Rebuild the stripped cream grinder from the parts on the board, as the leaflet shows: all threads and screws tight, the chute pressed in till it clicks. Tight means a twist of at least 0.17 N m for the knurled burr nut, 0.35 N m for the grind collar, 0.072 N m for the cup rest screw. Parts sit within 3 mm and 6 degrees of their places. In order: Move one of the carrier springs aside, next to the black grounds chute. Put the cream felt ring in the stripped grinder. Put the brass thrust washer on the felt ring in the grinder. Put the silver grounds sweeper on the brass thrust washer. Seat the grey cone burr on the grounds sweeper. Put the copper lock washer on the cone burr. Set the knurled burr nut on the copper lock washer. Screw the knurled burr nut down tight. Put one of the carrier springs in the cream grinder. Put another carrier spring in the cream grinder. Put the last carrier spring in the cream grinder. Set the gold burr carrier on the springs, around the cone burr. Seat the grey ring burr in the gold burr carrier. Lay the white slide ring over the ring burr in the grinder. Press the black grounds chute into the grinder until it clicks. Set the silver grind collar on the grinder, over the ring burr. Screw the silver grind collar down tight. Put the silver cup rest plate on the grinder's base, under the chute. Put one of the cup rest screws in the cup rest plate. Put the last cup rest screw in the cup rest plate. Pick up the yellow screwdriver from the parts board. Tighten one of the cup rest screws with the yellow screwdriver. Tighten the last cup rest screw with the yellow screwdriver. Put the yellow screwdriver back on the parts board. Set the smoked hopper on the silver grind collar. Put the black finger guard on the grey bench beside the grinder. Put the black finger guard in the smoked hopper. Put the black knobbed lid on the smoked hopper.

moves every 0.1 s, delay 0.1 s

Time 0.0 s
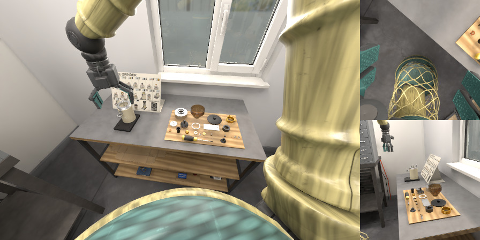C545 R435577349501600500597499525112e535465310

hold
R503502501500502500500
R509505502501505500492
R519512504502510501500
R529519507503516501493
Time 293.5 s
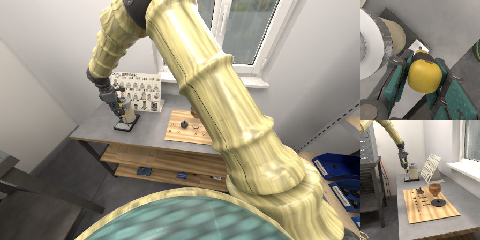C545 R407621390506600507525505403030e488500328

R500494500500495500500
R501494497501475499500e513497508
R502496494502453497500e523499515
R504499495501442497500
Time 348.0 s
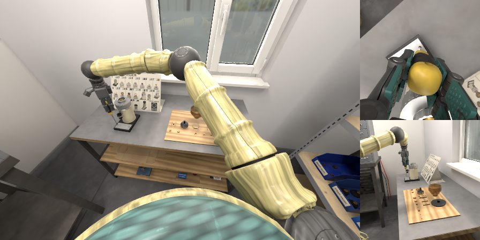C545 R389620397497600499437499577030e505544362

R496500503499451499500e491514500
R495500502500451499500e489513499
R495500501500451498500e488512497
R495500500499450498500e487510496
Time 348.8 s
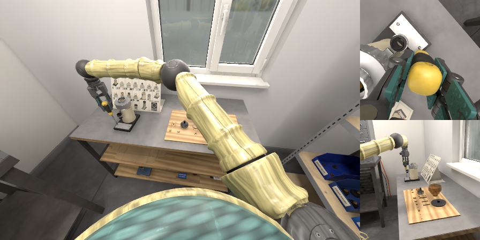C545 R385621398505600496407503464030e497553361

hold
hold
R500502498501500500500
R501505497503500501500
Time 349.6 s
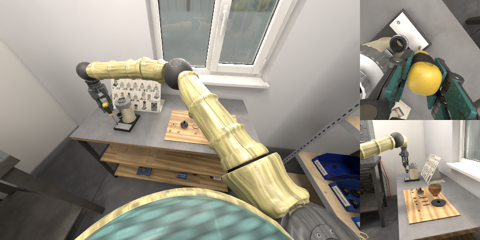C545 R386622397503600499405502470030e498552362

R503508500501547502500
R504508499502550502500
R503508499501550501500e505490499
R502508499501550501500e503492499
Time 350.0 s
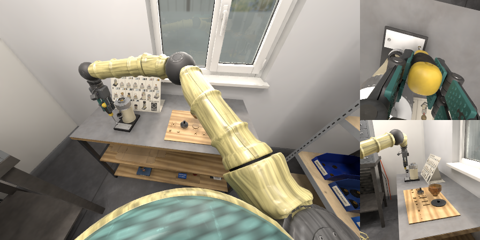C545 R387622397499600500405499532030e501547362

R502508498501550501500e502490498
R503508498501550501500e501489497
R502508497500550501500e499489496
R501508497500550501500e497488494
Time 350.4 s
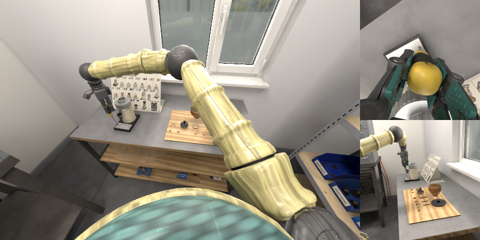C545 R388622396498600503452496588030e503541361

R500508496500551501500e493487493
R500508496500552501500e491486491
R499508497500552501500e489487490
R499508496500552500500e487489489
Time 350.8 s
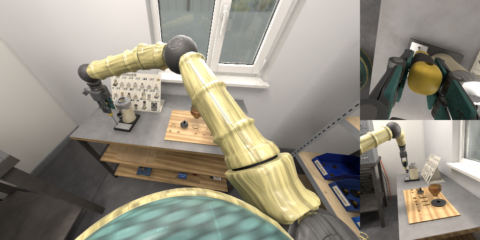C545 R388622395498600506526494596030e501534358

R498508496500552500500e485490488
R497508497499553501500e483491487
R497508497499554501500e482492486
R496508498499554501500e481495487
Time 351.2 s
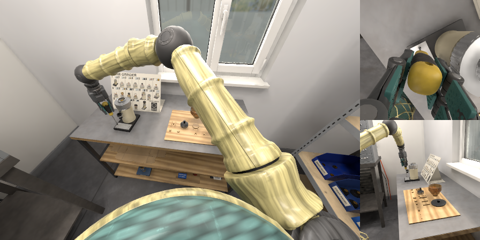C545 R387622394501600508587495550030e496528352

R496508498500555501500e481496487
R496508500500555502500
R496507500500556502500
R496507502500558503500e483499488
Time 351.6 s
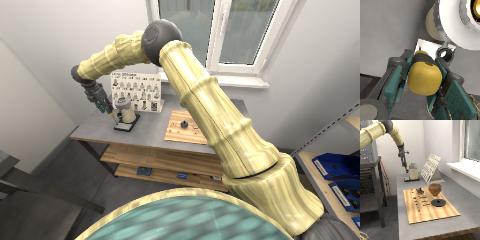C545 R386622394505600508595498470030e488524346

R496508502500560503500e483500488
R498507503501560503500e484499488
R498507503501556502500e486499488
R499507502501535501500e491501494
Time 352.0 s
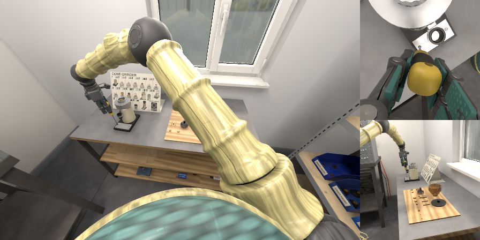C545 R385622395506600504537501407030e481522340

Re496501498
R500507500500502500500
hold
R500506501
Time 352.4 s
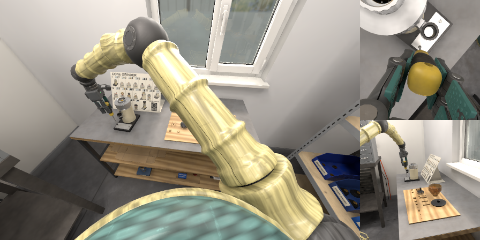C545 R384622395507600504518502402030e479522338

R500500500
R500495500500496500500
R501494498499477499500
R501495496499457499500
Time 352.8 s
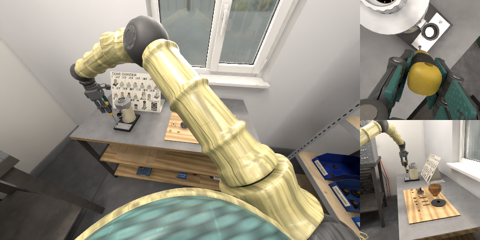C545 R385621395507600504525502403030e479521338

R502499496499447498500e515502512
R503500497499445498500e517505516
R503500498498445498500
R503499498498445498500e517507515
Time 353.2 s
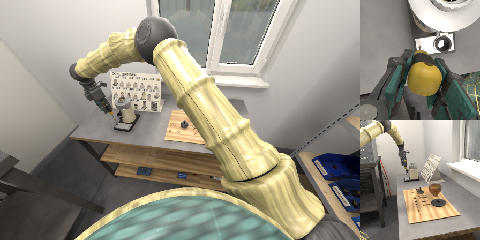C545 R386621393505600507586499449030e485522342

R504500498499445498500
R504501499499446498500e518508515
R504499500499446498500e517511516
R504500501499447498500e516512515
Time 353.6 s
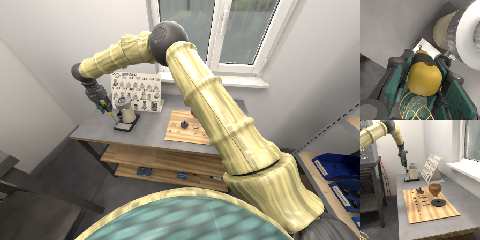C545 R387621393502600507592495539030e495526350

R503500502499448498500e514514514
R503500502499447498500
R503500503499448498500e514520515
R502499503499450498500e512521514
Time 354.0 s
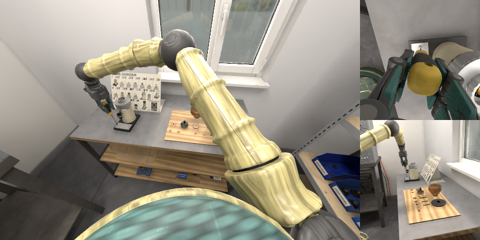C545 R389620394500600506546495589030e499530355

R501500504499450498500e508520511
R500500503499450498500e504517508
R499500503500459498500
R500500502500479499500
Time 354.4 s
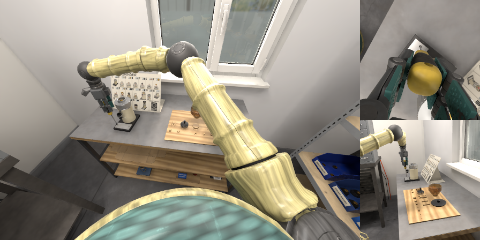C545 R389620395499600503474497596030e503539360

R500500500500494500500
hold
hold
R501504501499500501500
